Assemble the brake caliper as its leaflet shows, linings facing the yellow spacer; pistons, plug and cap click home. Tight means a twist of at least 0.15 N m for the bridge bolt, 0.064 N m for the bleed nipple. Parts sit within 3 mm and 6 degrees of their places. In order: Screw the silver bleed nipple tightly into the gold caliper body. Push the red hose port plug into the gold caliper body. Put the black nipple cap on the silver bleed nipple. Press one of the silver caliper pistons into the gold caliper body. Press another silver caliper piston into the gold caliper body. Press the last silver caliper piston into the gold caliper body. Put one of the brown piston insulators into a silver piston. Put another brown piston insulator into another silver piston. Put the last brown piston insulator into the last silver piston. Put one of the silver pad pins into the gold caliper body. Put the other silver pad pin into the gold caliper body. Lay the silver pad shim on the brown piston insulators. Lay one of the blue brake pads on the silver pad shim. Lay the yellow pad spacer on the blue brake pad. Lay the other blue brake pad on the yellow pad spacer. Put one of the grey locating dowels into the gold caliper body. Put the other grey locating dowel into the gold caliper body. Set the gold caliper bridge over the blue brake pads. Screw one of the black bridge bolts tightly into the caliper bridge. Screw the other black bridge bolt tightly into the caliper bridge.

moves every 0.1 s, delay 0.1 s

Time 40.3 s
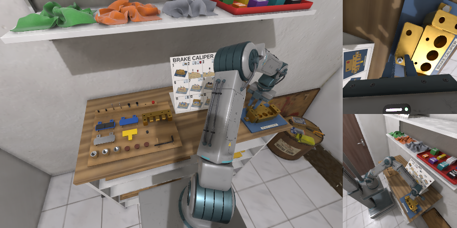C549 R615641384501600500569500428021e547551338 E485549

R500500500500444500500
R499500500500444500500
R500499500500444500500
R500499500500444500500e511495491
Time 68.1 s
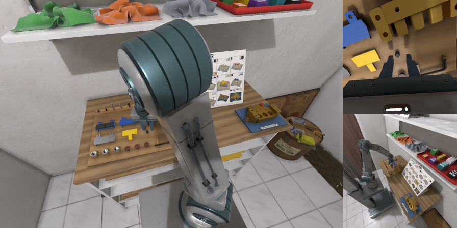C549 R474643347500600500600500499028e500525287 E485549

hold
hold
R500506502
R499511502
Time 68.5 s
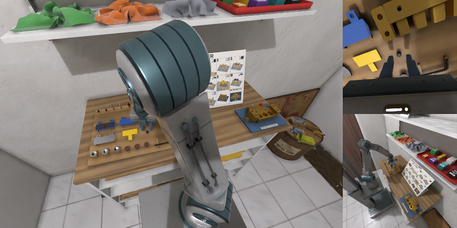C549 R473643347500600500600500498028e500526287 E485549

R499513502
R499512501
R500509500
R501507500
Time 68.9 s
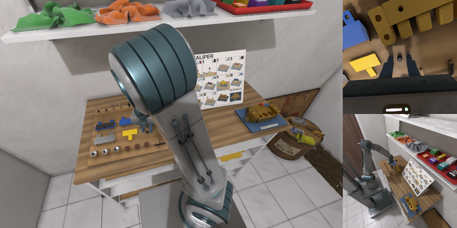C549 R473648348500600500600500498028e496527290 E485549

hold
R500501500
hold
R500500500500500499472
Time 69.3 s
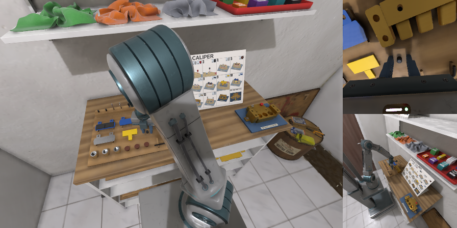C549 R473649348500600500600500498028e495528290 E485549

hold
hold
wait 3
R500498500
R501496500
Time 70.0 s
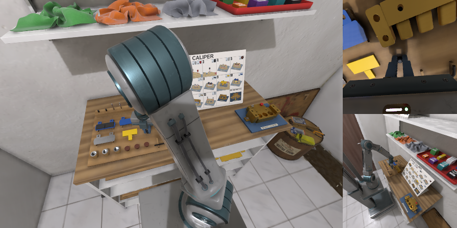C549 R473649348501600500600499498011e495528290 E485549

R510493503500501501500
R522490506500502500500
R537489509500507500500
R547490512500512500500
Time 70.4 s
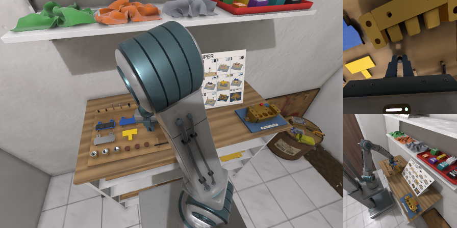C549 R481646350500600500600500494011e501526290 E485549

R553491514500515500500
R555492514500515500500
R555493514500516499500
R554493515500516499500
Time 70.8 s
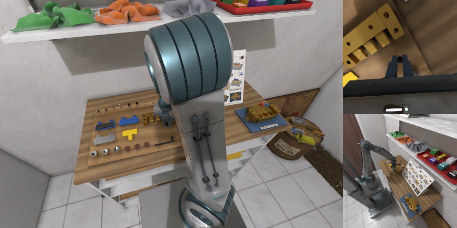C549 R500643355500600500597500475011e507524291 E485549

R554493515500516499500e508500507
R555492514500515500500e506501509
R555492514500515500500
R555493514500516500500
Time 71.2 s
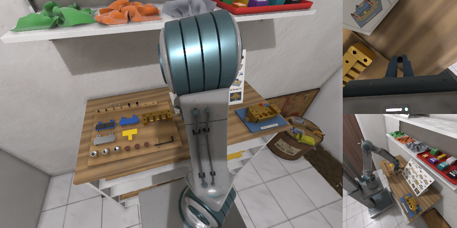C549 R526639361500600500588500452011e512524295 E485549

R555493515500516499500
R555492514500515499500
R554492514500515500500
R554492514501516500500
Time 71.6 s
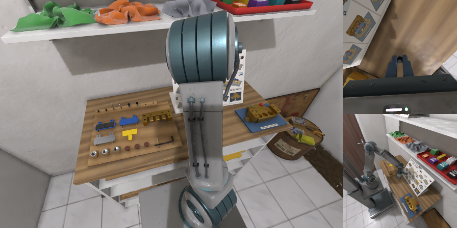C549 R548636367500600500575500434011e515527304 E485549

R555493515500516499500
R555493514500516499500
R555494515500515500500
R555494514501515500500e515517533
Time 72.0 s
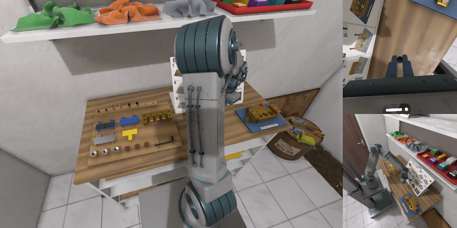C549 R568633372500600500560500420011e518530312 E485549

R555496514500515500500
R554497515500516500500
R555498515500516500500
R554500514501515499500
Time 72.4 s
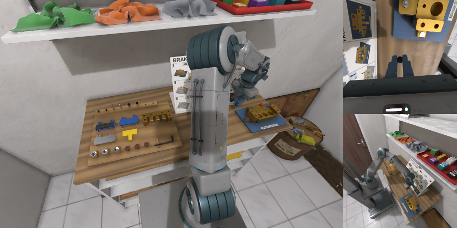C549 R591632378500600499540500409011e526538326 E485549

R550503513501511499500
R545505511501507500500
R535507508
R523508506
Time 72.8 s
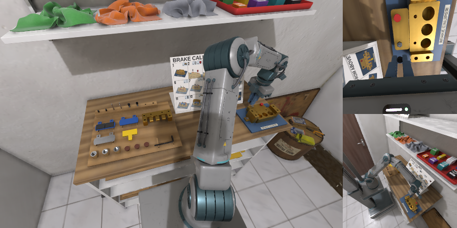C549 R611633383500600500527500404011e539548337 E485549

R510505503
hold
hold
hold
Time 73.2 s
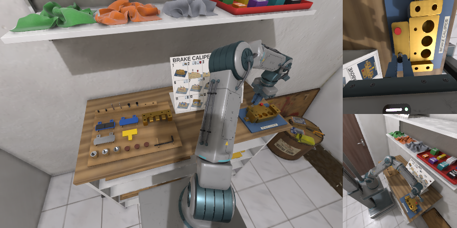C549 R615635384500600500527500404011e544551339 E485549

R500503500
R500505500499500499500
R500506500
R500506500
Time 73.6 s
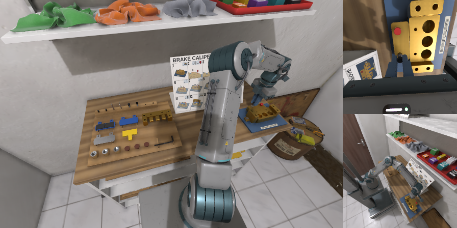C549 R615636384501600500527499404011e544552339 E485549

R500506499
R500507500
R500507500
R500507500
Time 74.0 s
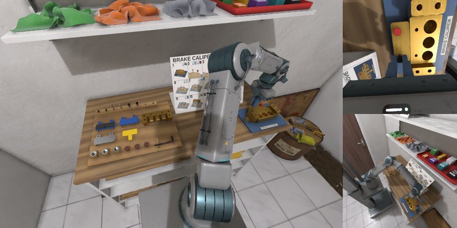C549 R615639384501600500527499404011e544552340 E485549

R500507500
R500509500
R500509500
hold
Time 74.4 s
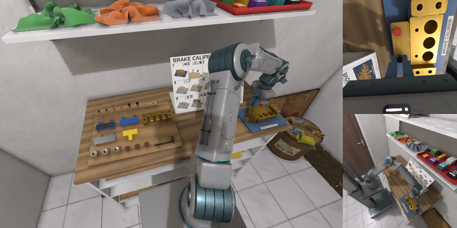C549 R616639384501600500527500404011e544553341 E485549

R500506500e498504503
R500502500e498503502
R499499500e499501501
R499497500e499499500
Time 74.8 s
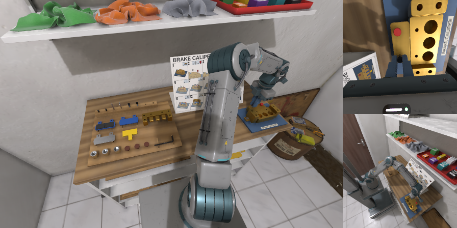C549 R615639384501600500527499404011e543553341 E485549

R500496500
hold
hold
R500498500
R500500500500500500510
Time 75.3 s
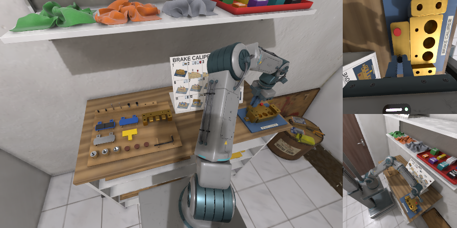C549 R615639384501600499527499404011e543553341 E485549

hold
hold
hold
R500494499
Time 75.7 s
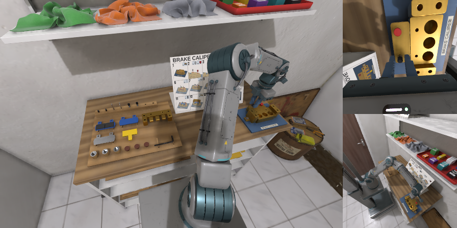C549 R615639384501600499527499404021e543553341 E485549

R497488499
R484485494501498500500
R468488489500496500520
R456490484500490500500
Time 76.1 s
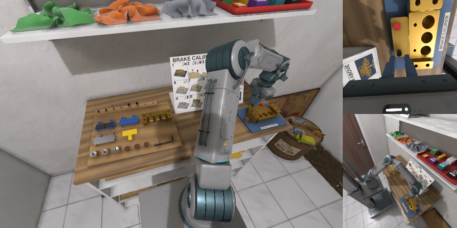C549 R611634382501600500529500404021e541550338 E485549

R450493482500485500500
R448496481500483500500
R447497480499483500500e472476467
R447498481499483500500e475478466
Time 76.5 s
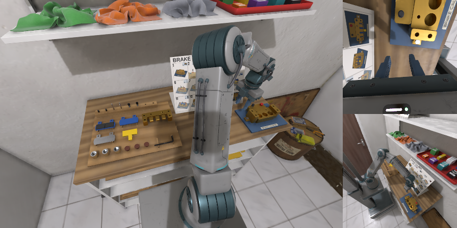C549 R591632375501600500548500412041e529538327 E485549

R447499481499483501500e480479463
R447500480500483501500e486480461
R447500480500482500500
R447500481499482500500
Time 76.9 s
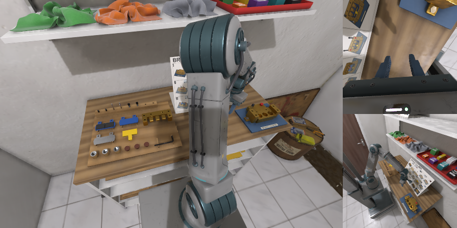C549 R569632367501600501568500427041e520529311 E485549

R447501481499483500500
R448502481499483501500
R447502480500483501500
R448501481500482500500
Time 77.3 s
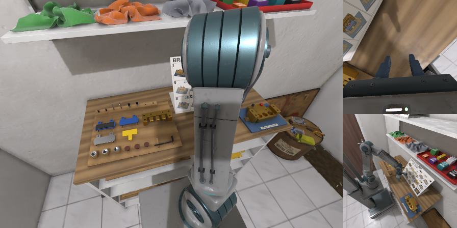C549 R547632359501600500584499446041e520523295 E485549

R447501481500482500500
R447502480499483501500
R447502480499483501500
R448502481500483500500
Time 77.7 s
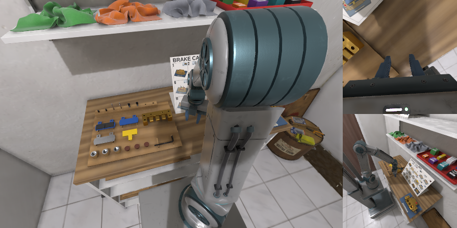C549 R525633351501600500595499469041e524520283 E485549

R447502481500483500500
R447502480500483501500
R447502480499482501500
R448502481499482501500
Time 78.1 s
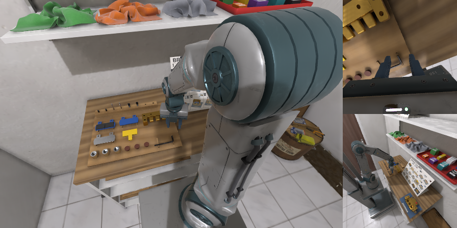C549 R503634344501600501600499493041e525520279 E485549

R447502481500483500500
R447502481500483500500
R448502480500482501500
R448504481499482501500
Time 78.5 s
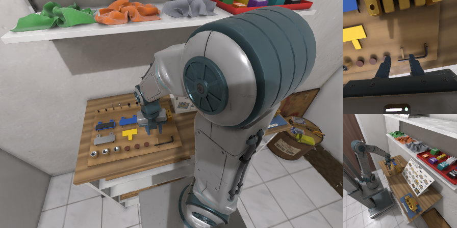C549 R481635336501600500598499519041e519520279 E485549

R448504481500483501500
R447504481500483500500e470506499
R448505481500484500500
R452506482499489501500
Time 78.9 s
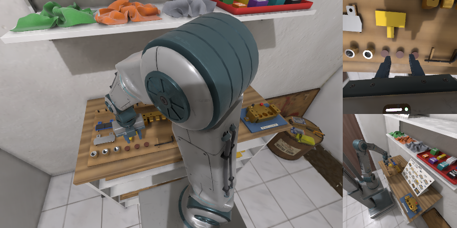C549 R459636328501600501591499542041e509522280 E485549

R458507484
R468507488
R478508492
R489505496
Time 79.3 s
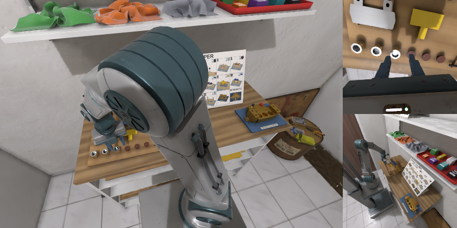C549 R444639322500600500588500548041e498525280 E485549

R497502499500500500500
hold
hold
R500505502
R500511502
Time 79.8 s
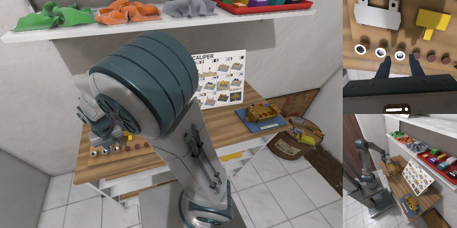C549 R442640321501600500588499548041e495526280 E485549

R500512501
R500508500
R501503500
hold
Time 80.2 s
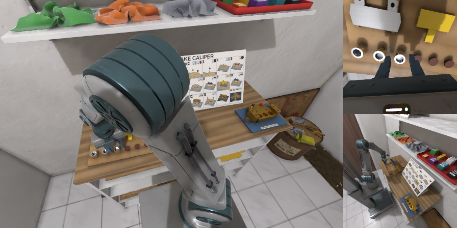C549 R442644322501600500588500548041e492527281 E485549

hold
R500500500501500500460
hold
hold
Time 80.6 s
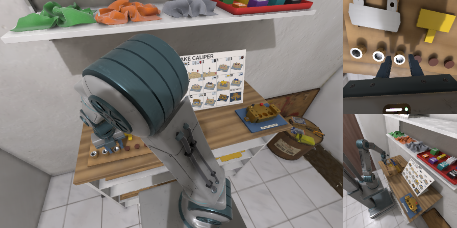C549 R442645322500600500588499548025e493527281 E485549

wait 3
R500499500
R501496501
R508489503
R518483506
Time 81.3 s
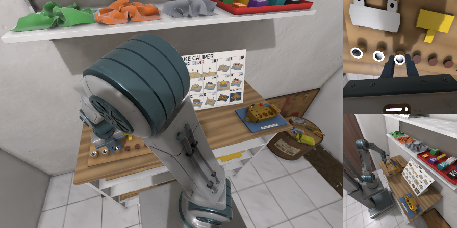C549 R442644322501600501588499548024e493527280 E485549

R533482512500506500500
R545484517500512500500
R552488519499516500500
R554490519500518500500
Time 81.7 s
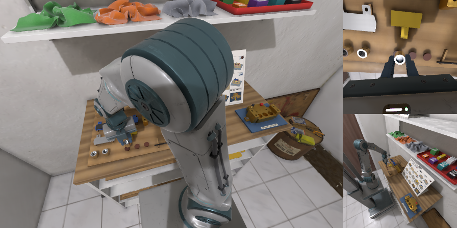C549 R457637327500600501592500538024e504523280 E485549

R555493519500518500500
R555494519500518499500
R555494519500518499500
R555494518500518499500
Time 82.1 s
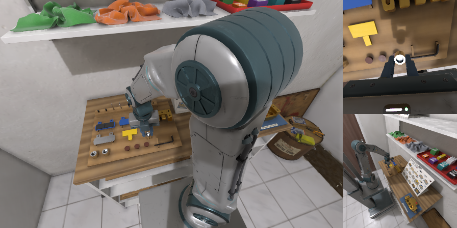C549 R479634335500600500599500513024e517520279 E485549

R556495517500518500500
R556496517500518500500
R555496517500518499500
R555495517500519499500
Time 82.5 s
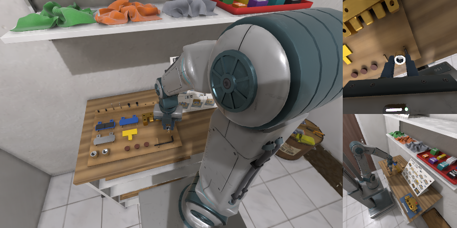C549 R502632342500600500599500487024e527519277 E485549

R556495517500519499500
R556496516501518499500
R556496516501518499500
R556496515500518500500
